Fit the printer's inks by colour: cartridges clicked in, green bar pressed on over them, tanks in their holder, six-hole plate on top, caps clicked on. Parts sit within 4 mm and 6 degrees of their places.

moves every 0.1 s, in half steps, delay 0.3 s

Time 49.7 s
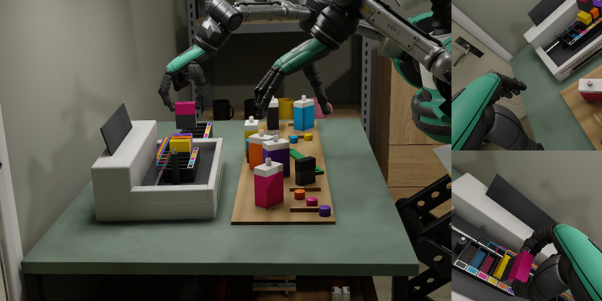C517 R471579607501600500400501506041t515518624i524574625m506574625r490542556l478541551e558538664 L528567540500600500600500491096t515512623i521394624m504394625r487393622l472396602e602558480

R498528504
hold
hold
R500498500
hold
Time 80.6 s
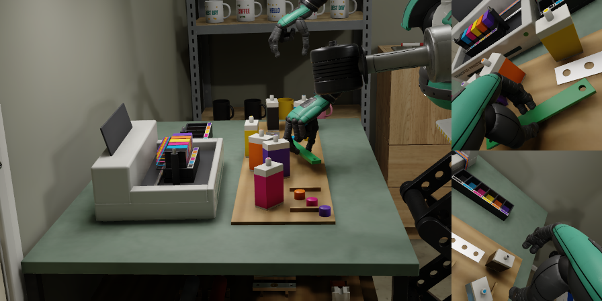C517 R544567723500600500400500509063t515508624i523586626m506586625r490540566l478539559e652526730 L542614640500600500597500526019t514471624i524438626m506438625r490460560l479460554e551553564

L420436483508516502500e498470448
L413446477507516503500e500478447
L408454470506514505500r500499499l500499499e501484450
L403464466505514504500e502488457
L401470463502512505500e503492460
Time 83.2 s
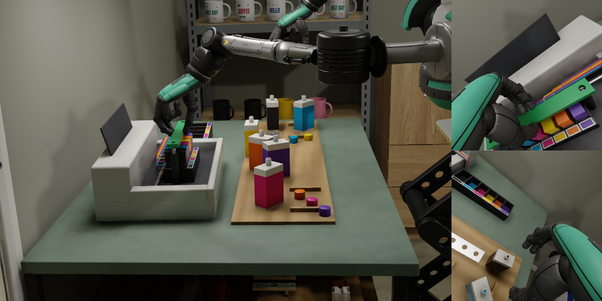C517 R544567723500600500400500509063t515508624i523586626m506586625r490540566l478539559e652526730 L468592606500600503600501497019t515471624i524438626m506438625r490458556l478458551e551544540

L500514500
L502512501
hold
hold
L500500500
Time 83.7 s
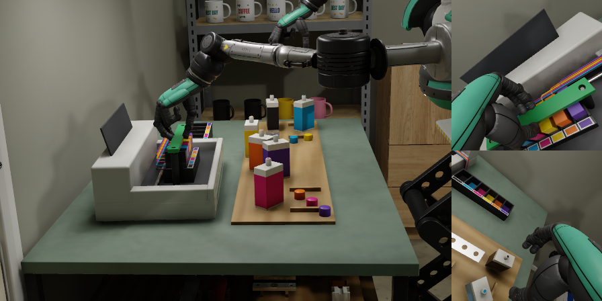C517 R544567723500600500400500509063t515508624i523586626m506586625r490540566l478539559e652526730 L468594606500600504600500497018t515471624i524438626m507437625r490457556l478458551e551546540

hold
Lt503482494i498511496m499508497
Lt501494499i500504499m500503499
L500502500t500501500i500499500m500499500
Lt500501500i500498500
Lt500501500i500498500m500498500
L502500501t500501500i500498500m500497500
L503496499t500504500i500494500m500494500r500501501l500501501
L503488499m500496500r500500503
L507480499t500501500r500501504l501502505
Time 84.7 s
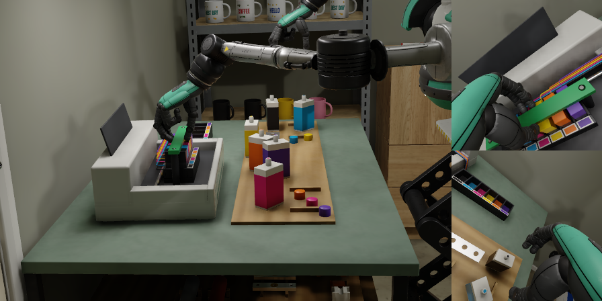C517 R544567723500600500400500509063t515508624i523586626m506586625r490540566l478539559e652526730 L468595606500600504600500497023t515474625i524436626m507435625r489457556l478458551e551546540

L525484498l501501504
L539494496r501503504
L530508496i500501499r500502504l501501503
L510518498m499500500r500501505
L500526500l501501502
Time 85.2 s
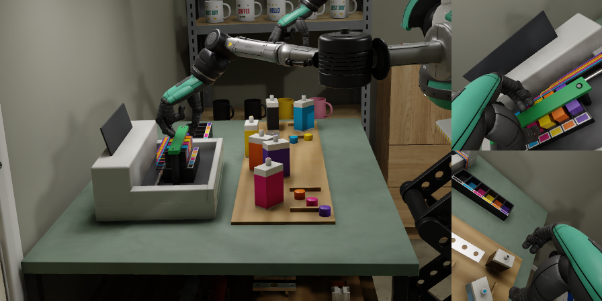C517 R544567723500600500400500509063t515508624i523586626m506586625r490540566l478539559e652526730 L471592606500600504600501497031t515476625i524430626m507431625r490458560l478460555e551545538

L500534500l500500502e499506502
L503542499i500499501m500498502
L503546499i500498501
L503548499
Lm500497503
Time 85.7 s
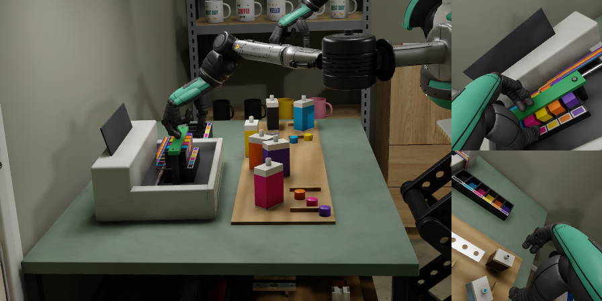C517 R544567723500600500400500509063t515508624i523586626m506586625r490540566l478539559e652526730 L473594606497600505600503497029t515476625i523432624m506432624r490460566l479461559e552545535

Li501497502m500496503
Li501496502m501496504
Rt500497500i500503499m500503500 L503542499t500503500i501492502m501492504
R496494500500494500500t500495500i500505499m500505500 L503522499498500495500t500506500i501488502m501487504
R496492498500486500500i500504500 L501500498500500500500i501486502m501486504
R501502498500474500500 L505480489i501487501m501486503
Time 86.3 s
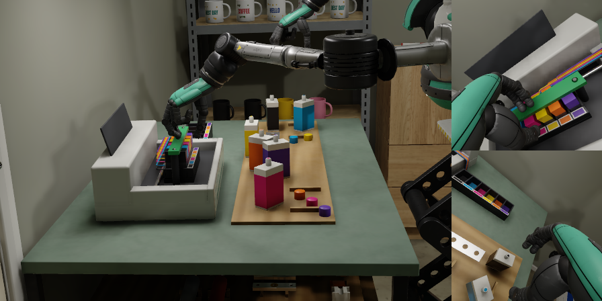C517 R545567723500600500400500509063t515508624i523586626m506586625r490540566l478539559e652526730 L473594606495600505600505497028t515476625i523433625m506433624r490460566l479461559e552546534

R506516496500466500500 L513464477i500495500m501488502
R513526495500462500500 L535452457499502497500i500503499m500500499
R516532494500462500500 L553450439i499506499m499506498e527474429
R516538494500464500500 L560454429499502497500m499507498e535474419
R513542495500464500500 L559460426497502496500i500502500
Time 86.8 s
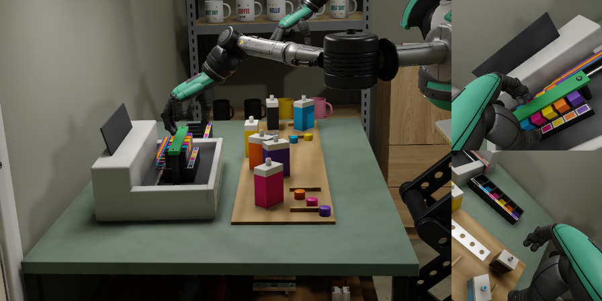C517 R545568722500600500401500489072t515503624i524591625m506591625r490540566l478539559e653527730 L476589603495600505600505497049t515482625i524419626m507417627r490460566l479461559e553544530

R513546495498462499500 L560464424498504495500
R511550496498462499500 L561464425
R511554494500462500500 L562466423497502496500
R513556495500462500500 L562466423497502496500
R512552497500468500500 L562468423
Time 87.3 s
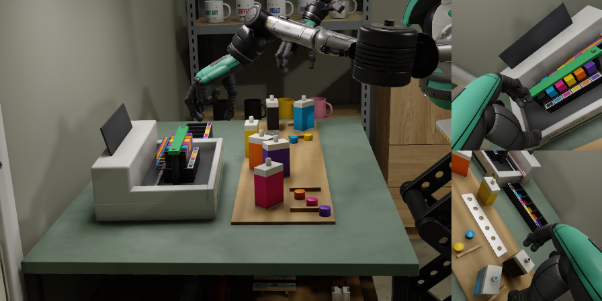C517 R549579721500600500410500457072t515503624i524591626m506591625r490540566l478539559e653530730 L491578584496600503600504495043t515482625i524424625m506424625r490460566l479461559e562539511

R508548497500474500500 L562470423497502496500
R505542498501484498500 L563474421497504496500
R503534499 L563476421
R503520499 L564478419499502497500
L563480421497502496500
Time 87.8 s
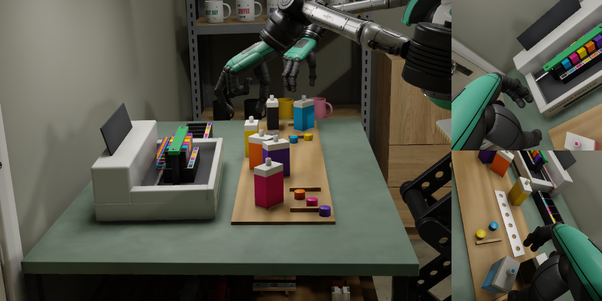C517 R551593720500600500426500433072t515503624i524591626m506591625r490540566l478539559e650533732 L508570564498600502600502493043t515482625i524424625m506424625r490460566l479461559e579538493

L556486431
L546494444499502497500
R499500502 L531504462499502497500
L520512476
L510510489
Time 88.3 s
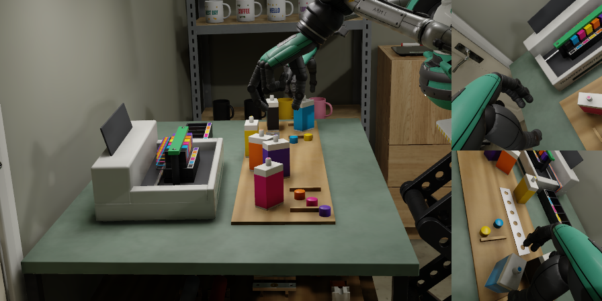C517 R552596720500600500426500432072t515503624i524591626m506591625r490540566l478539559e649534732 L523565545499600500600501491043t515482625i524424625m506424625r490460566l479461559e601540481

hold
hold
hold
R500516500t500506500i500496500m500495500
R503532499
R503538499t500506500i500496500m500495500
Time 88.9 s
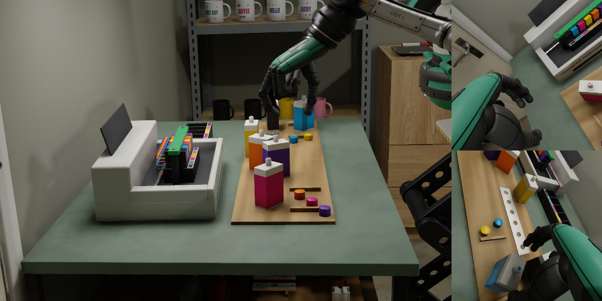C517 R552596720500600500426501432072t515503624i524591626m506591625r490540566l478539559e649534732 L527567541500600500600500491043t515482625i524424625m506424625r490460566l479461559e609541479

R500534500499498502500t500505500i500496500m500495500
R500526500t500505500i500496500m500495500
R500518500t500505500i500495500m500495500
Rt500504500i500495500m500495500
R500504500t500499500i500495500m501500500
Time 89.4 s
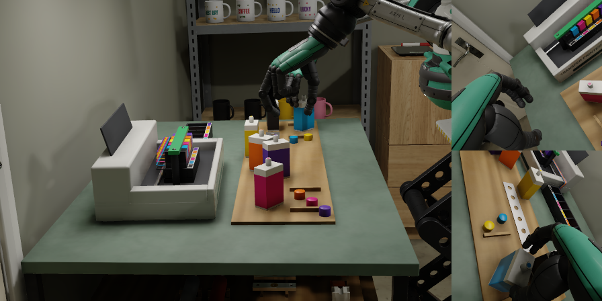C517 R552604720500600500427500432059t515510624i523585626m506583625r490540566l478539559e648535733 L527567541500600500600500491043t515482625i524424625m506424625r490460566l479461559e609541479

Ri501500500
Rt500509499i500497499m500496499r500500499
Rt501519498i499493499m499491499r500500497l501500498
Rt502525496i499489499m499489498
Rr500500497l501501497
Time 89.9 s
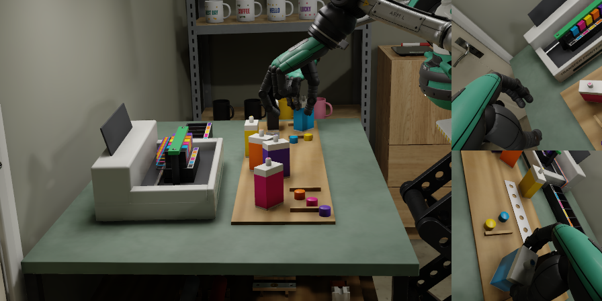C517 R552606720500600500427500432055t515511624i524581626m507581625r490540566l478539559e647535733 L527567541500600500600500491043t515482625i524424625m506424625r490460566l479461559e609541479

Rt502524496i499488499m500488498r500500497
R499496497r500500497l500500498
R488482492500502500500m500488497r500500497l500500498
R473466483500506500500
R444458468500516500500r500501497l500501498
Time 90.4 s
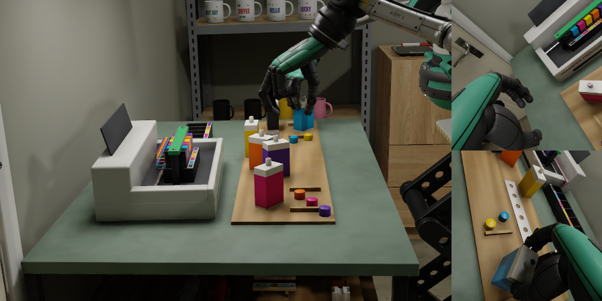C517 R552606720500600500427500432050t515514624i524580625m506580625r490540561l479540556e647535733 L527567541500600500600500491043t515482625i524424625m506424625r490460566l479461559e609541479

R420462454500524500500
R406468445502526501500
R404474445502528501500t501524495r499501499l500501498
R403478444502528501500
R403478444499528502500
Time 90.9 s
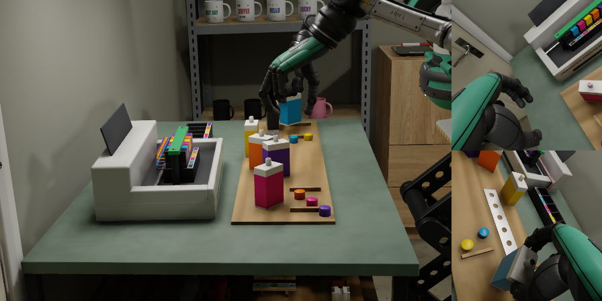C517 R539598712500600500419500441050t515514624i524579625m506579625r491541558l479541553e641539734 L527567541500600500600500491043t515482625i524424625m506424625r490460566l479461559e609541479

R403480444501528503500r500501499
R404484442502528501500e402538474 L501500498
R404486442502528501500e397528465
R403488444502526501500e399522457
R403492444502526501500
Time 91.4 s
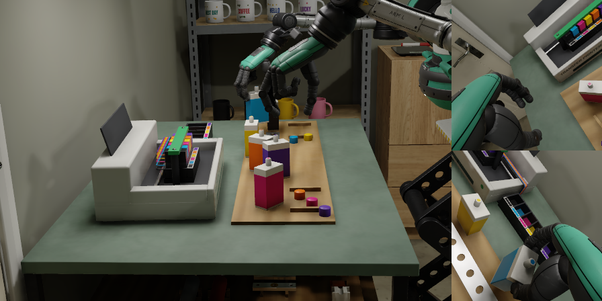C517 R514592698500600500407500463050t515514624i524580626m506580625r490542556l478542551e619552733 L527567541500600500600500491043t515482625i524424625m506424625r490460566l479461559e609541479

R404492442501528503500
R404494442501528503500
R404498445502528501500
R416506452502526501500
R433510460504522502500
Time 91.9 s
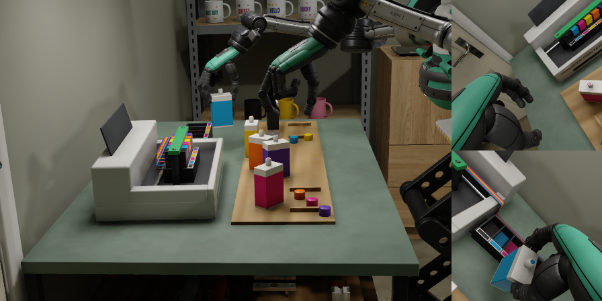C517 R489590682500600499401500487050t515514624i524580626m506580625r490542556l478542551e592558720 L527567541500600500600500491043t515482625i524424625m506424625r490460566l479461559e609541479

R458518476
R477520487501504503500
R492516498
hold
hold
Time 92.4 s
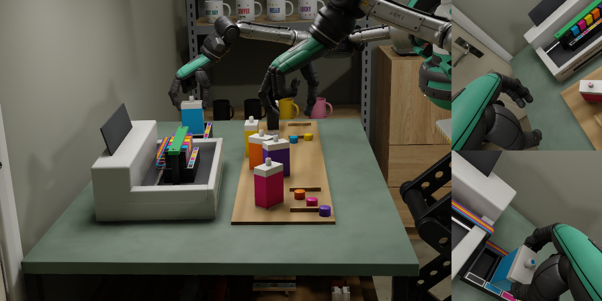C517 R472593672500600500400500504050t515514624i524580626m506580625r490542556l478542551e575558703 L527567541500600500600500491043t515482625i524424625m506424625r490460566l479461559e609541479

hold
hold
R501500503499500502500
R501502503498500504500
R501502503
R500504500
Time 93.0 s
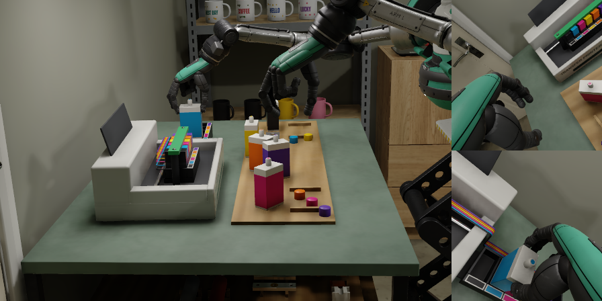C517 R471594672500600500400500505050t515514624i524580626m506580625r490542556l478542551e574559702 L527567541500600500600500491043t515482625i524424625m506424625r490460566l479461559e609541479

R500506500
R500508500
R502510501
R502510501
R500510500
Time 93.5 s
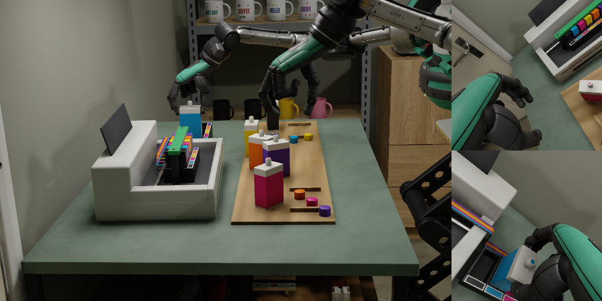C517 R471595672498600499400498505050t515514624i524580626m506580625r490542556l478542551e575560703 L527567541500600500600500491043t515482625i524424625m506424625r490460566l479461559e609541479

R500508500
R501510498e501496503
R501510498
R500508500
R502508501
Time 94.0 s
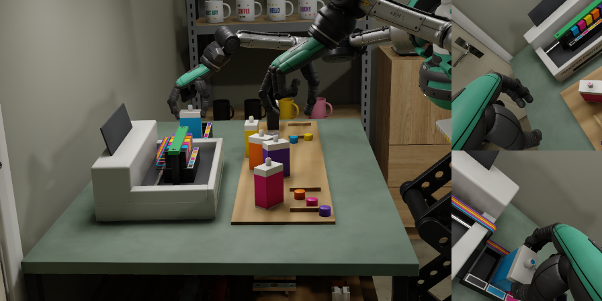C517 R471598672498600499400498505050t515514624i524580626m506580625r490542556l478542551e575561702 L527567541500600500600500491043t515482625i524424625m506424625r490460566l479461559e609541479

R502508501
R502510501
R500510500
R500510500
R501510498
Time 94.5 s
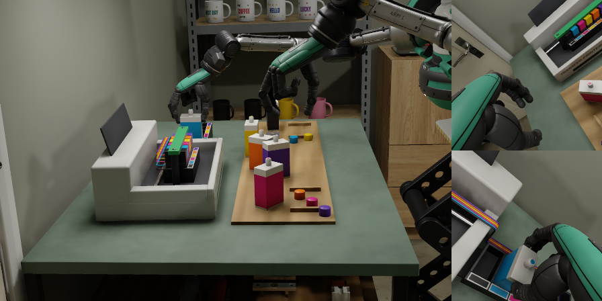C517 R471601672498600499400498505050t515514624i524580626m506580625r490542556l478542551e576561703 L527567541500600500600500491043t515482625i524424625m506424625r490460566l479461559e609541479

R503508499
R502504501
hold
hold
hold
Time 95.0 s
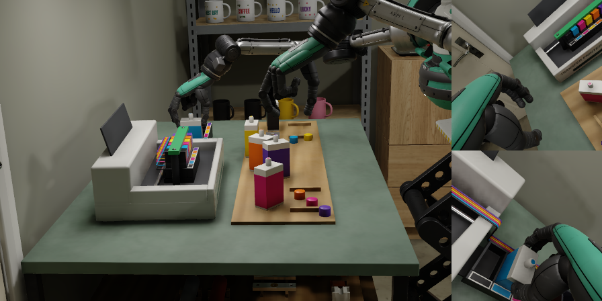C517 R471604672498600499400498505050t515514624i524580626m506580625r490542556l478542551e576563703 L527567541500600500600500491043t515482625i524424625m506424625r490460566l479461559e609541479

R500502500t500512499i499494500m500494499
R502500501t500500501i500499500m500499500
R502498501t500499500i500501500m500501500
R502494501t500499500i500502500m500501500
R503474499t500499500i500502500m500502500
R505452498500498500500t500498500i500502500m500503500
R515444496500486500500t500492500i500507500m500508500r500500503l501498502
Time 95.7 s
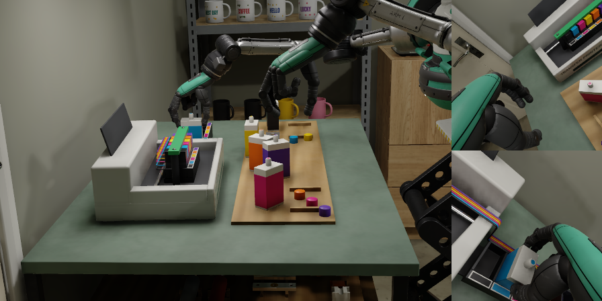C517 R471604672498600499400498505054t515512624i524581626m506581625r490542556l478542551e576563703 L527567541500600500600500491043t515482625i524424625m506424625r490460566l479461559e609541479

R525450494500474500500t500491500i500508500m500509500r500499504l500499503
R529458494500466500500m500506500r500497505l500498505
R530468492500464500500m500502500r500499505
R531476490501464498500r500500504
R533480491499464497500r500501503l501500502
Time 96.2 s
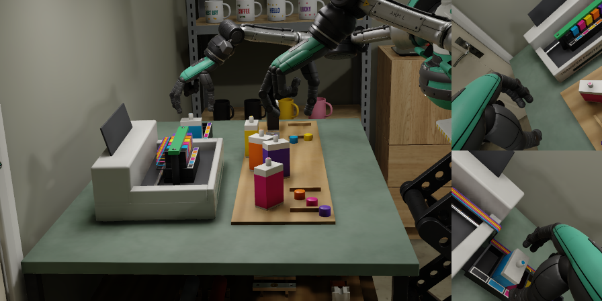C517 R475593671498600499400498492071t515504625i524590626m507590625r490541559l478541554e577560706 L527567541500600500600500491043t515482625i524424625m506424625r490460566l479461559e609541479

R532482493498464499500r500500502
R533484491498462499500r500500502l500500502
R535488492501464498500l500500502
R535490492501464498500
R533492491500464500500e510496511
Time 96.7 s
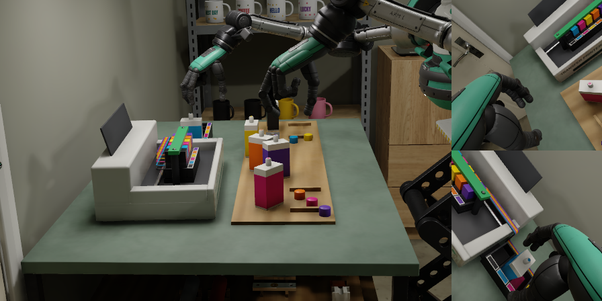C517 R483587669498600499408498460074t515502624i524591626m507591625r490541565l479540558e581559711 L527567541500600500600500491043t515482625i524424625m506424625r490460566l479461559e609541479

R533492491498464499500e509496509
R535494492499464497500e506498505
R536498490501464498500e505502504
R533500491501464498500e505504504
R533500491500464500500e503502504
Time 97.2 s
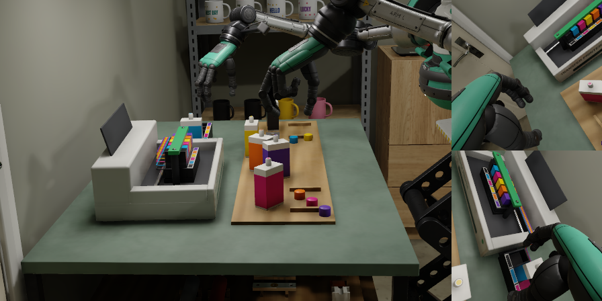C517 R492585667499600499426499433074t515502624i524591626m507591625r490541566l478539559e584559714 L527567541500600500600500491043t515482625i524424625m506424625r490460566l479461559e609541479

R533502491498464499500
R535504492501464498500
R533508491501464498500
R531510490500462500500
R531518490498462499500
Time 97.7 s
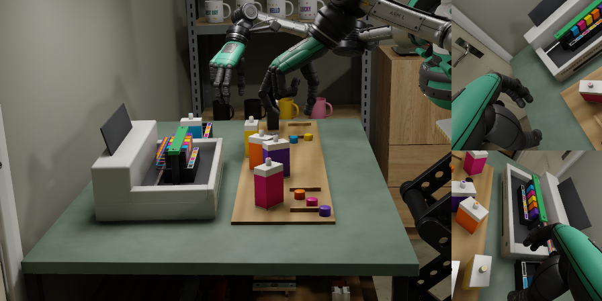C517 R501585665499600499452499412074t515502624i524591626m507591625r490541566l478539560e586559715 L527567541500600500600500491043t515482625i524424625m506424625r490460566l479461559e609541479

R530522492501466498500
R528528493501472498500
R522532495500478500500
R514534498500488500500
R507530499
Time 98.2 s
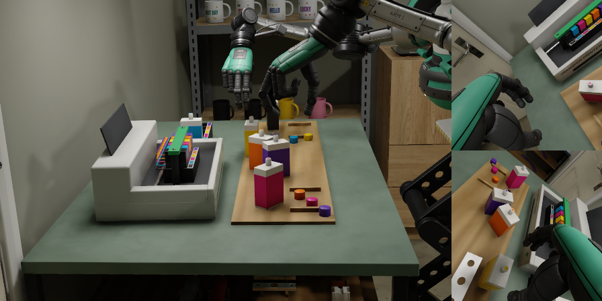C517 R509589663500600500482500402074t515502624i524591626m507591625r490541566l478539560e586561714 L527567541500600500600500491043t515482625i524424625m506424625r490460566l479461559e609541479

R502518501
R500506500
hold
hold
R500516500t500505500i500497500m500495500
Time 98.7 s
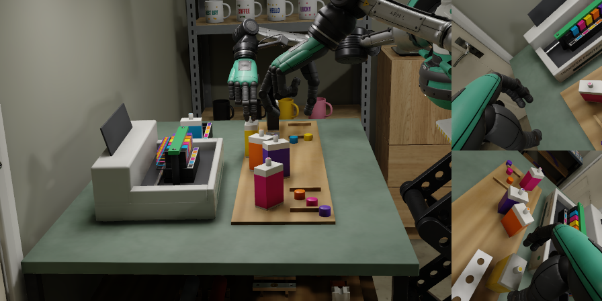C517 R511596662500600500490500401074t515502624i524591626m507591625r490541566l478539560e587564714 L527567541500600500600500491043t515482625i524424625m506424625r490460566l479461559e609541479

R497532501500502500500
R497540501i500497500m500495500
R500534500t500504500i500496500m500495500
R502526501t500504500m500495500
R500516500t500504500i500497500m500495500
R500508500t500504500i500496500m500495500
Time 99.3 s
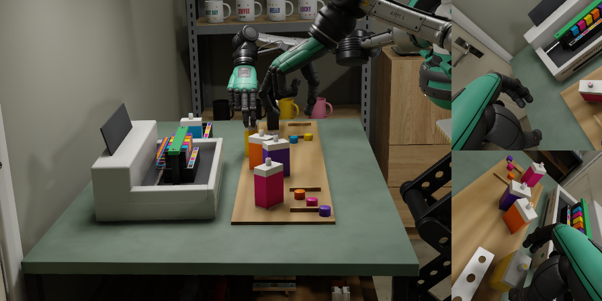C517 R511601662500600500489500401065t515507624i524588626m507586626r490541566l478539560e587566714 L527567541500600500600500491043t515482625i524424625m506424625r490460566l479461559e609541479

R500504500t500504500i500496500m500495500
Rt500499500i500496500m500498500
Ri500496500m500500499
Ri500495500
Ri500495500
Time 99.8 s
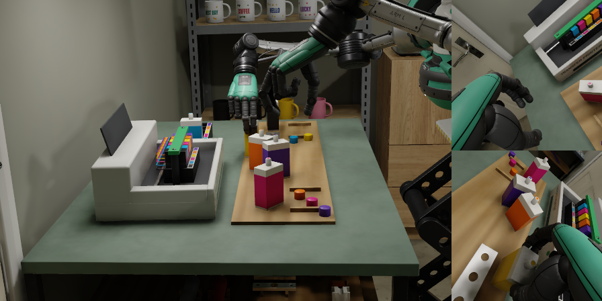C517 R511606662500600500489500401055t515511624i524582626m506580626r490541566l478539560e588568714 L527567541500600500600500491043t515482625i524424625m506424625r490460566l479461559e609541479

Rt500505500i500498500m500498500
Rt501515499i500495499m500494499r500500498l501500498
Rt502524497i499491498m500490498r500500497
Rt502524496i499489498m499490498l501500497
Rt502524496i499487498m499488498r500500497
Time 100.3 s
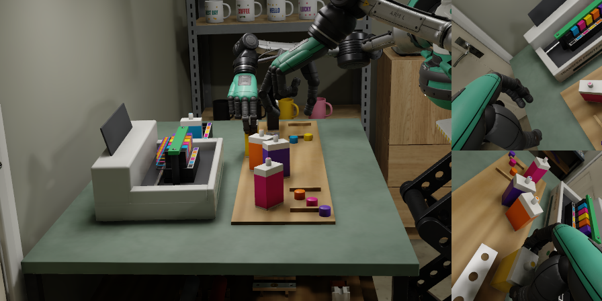C517 R511606662500600500489500401053t515510624i524578626m506579625r490541566l478539559e588568714 L527567541500600500600500491043t515482625i524424625m506424625r490460566l479461559e609541479

Rr500500497l500500498
Rm500488497r500500497l500500498
Rr500500497l500500498
hold
R500496500t501524496r500501497l500501498
R499476502
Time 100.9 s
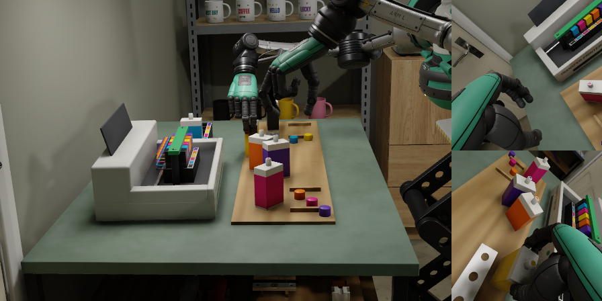C517 R511606662500600500489500401050t515512624i524578625m506578625r490540561l479540555e588568714 L527567541500600500600500491043t515482625i524424625m506424625r490460566l479461559e609541479

R496450503500502500500e494476504
R487428509500512500500r499501498l500501498
R477418516500524500500
R472426522500532500500
R469440523500536500500
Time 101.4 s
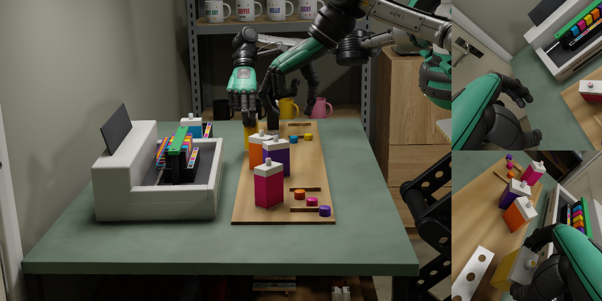C517 R510599663500600500487500401050t515512624i524578625m507578625r490541557l479541552e587566714 L527567541500600500600500491043t515482625i524424625m506424625r490460566l479461559e609541479

R468454525502538501500
R467462524502538501500
R466468526501538503500
R466472526499538502500
R468476527500536500500
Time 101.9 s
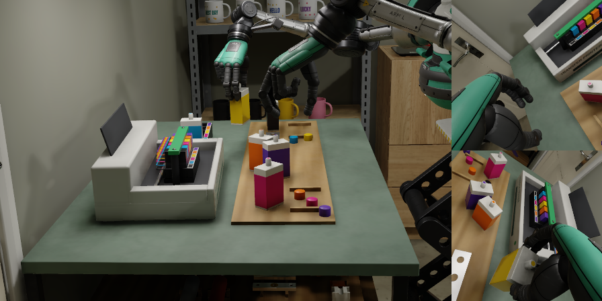C517 R503583669500600501458501409050t515512624i524578625m507578625r490542556l478541551e586559715 L527567541500600500600500491043t515482625i524424625m506424625r490460566l479461559e609541479

R468480525502536501500
R467484524502536501500
R466486526501538503500e496484500
R466490526501538503500
R468492527502538501500
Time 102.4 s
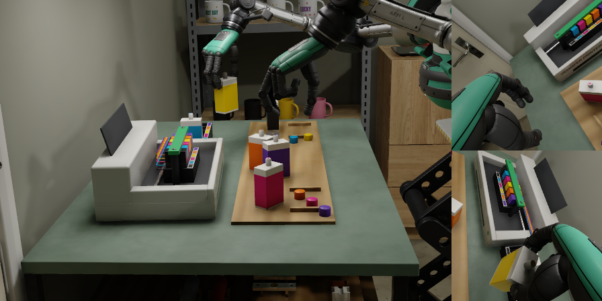C517 R494577675500600501431500428050t515512624i524578625m507578625r490542556l478541551e585556715 L527567541500600500600500491043t515482625i524424625m506424625r490460566l479461559e609541479

R468498525500536500500
R466500526502536501500
R468504527502538501500
R468508525501538503500
R468514525501536503500
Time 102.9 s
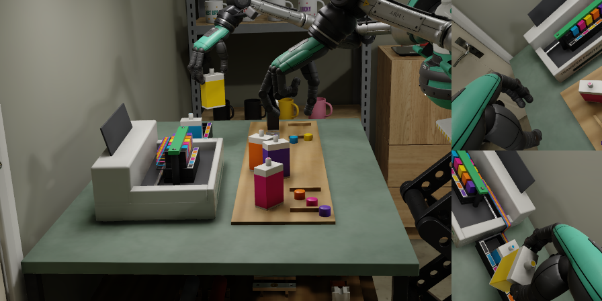C517 R485576682500600501411500455050t515512624i524578625m507578625r490542556l478541551e583553714 L527567541500600500600500491043t515482625i524424625m506424625r490460566l479461559e609541479

R468520525502536501500
R469530523502536501500
R470542521502536501500
R478552519500528500500
R485556513500516500500e496514494
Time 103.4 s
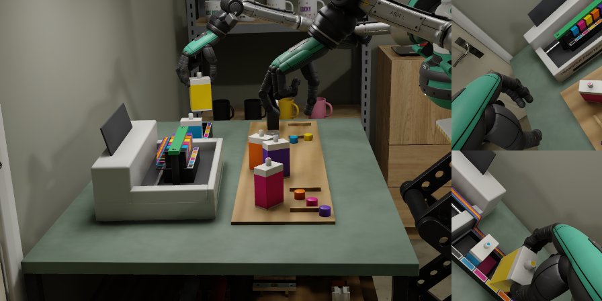C517 R476580689500600501401500487050t515512624i524578625m507578625r490542556l478541551e580553711 L527567541500600500600500491043t515482625i524424625m506424625r490460566l479461559e609541479

R493550506e501512498
R496534503502502501500
R500516500
hold
hold
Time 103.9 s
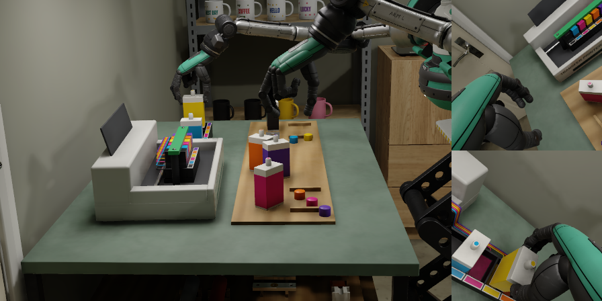C517 R471593692501600501400501504050t515512624i524578625m507578625r490542556l478541551e578556708 L527567541500600500600500491043t515482625i524424625m506424625r490460566l479461559e609542479

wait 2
R501500498497500501500
R501502498497502501500
hold
R502502501
R502506501
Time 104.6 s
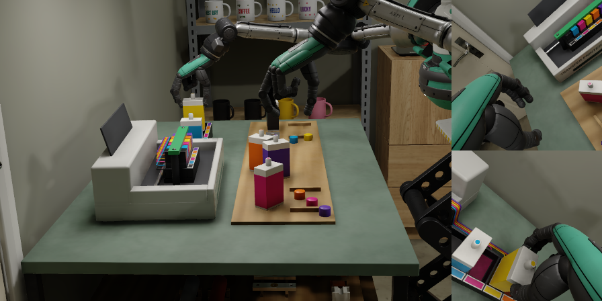C517 R471595692500600501400500505050t515512624i524578625m507578625r490542556l478541551e578557708 L527567541500600500600500491043t515482625i524424625m506424625r490460566l479461559e609541479

R500510500
R500510500
R500510500
R502508501
R503508499
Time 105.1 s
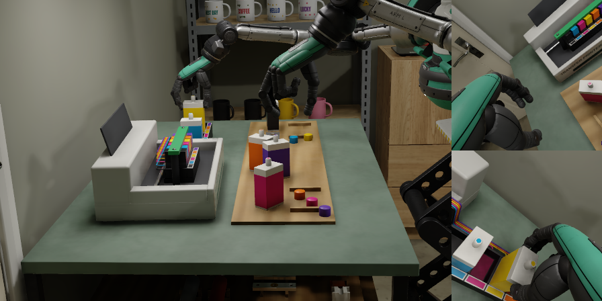C517 R471596692500600501400500506050t515512624i524578625m507578625r490542556l478541551e578558708 L527567541500600500600500491043t515482625i524424625m506424625r490460566l479461559e609541479

R501510498
R500510500
R500510500
R502510501
R503510499
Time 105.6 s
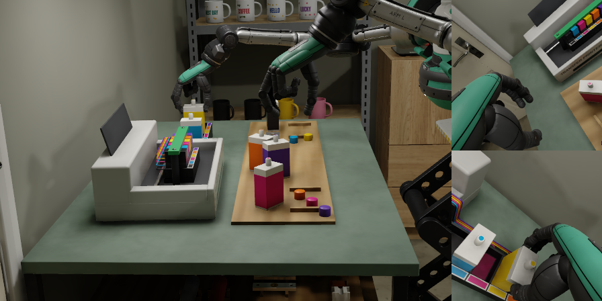C517 R471599692500600501400500506050t515512624i524578625m507578625r490542556l478541551e579559708 L527567541500600500600500491043t515482625i524424625m506424625r490460566l479461559e609541479

R502508501
R500508500
R500510500
R501510498
R503508499
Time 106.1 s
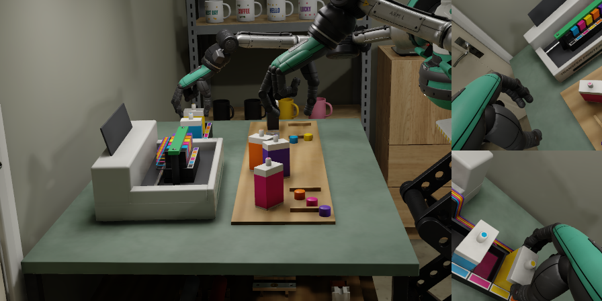C517 R471602692500600501400500506050t515512624i524578625m507578625r490542556l478541551e579560708 L527567541500600500600500491043t515482625i524424625m506424625r490460566l479461559e609541479

hold
hold
R502502501t502518498i499490499m500490498r500501500
R502498501t501506500i499497500m500497500
Rt500499500i500501500m500501500r500499500
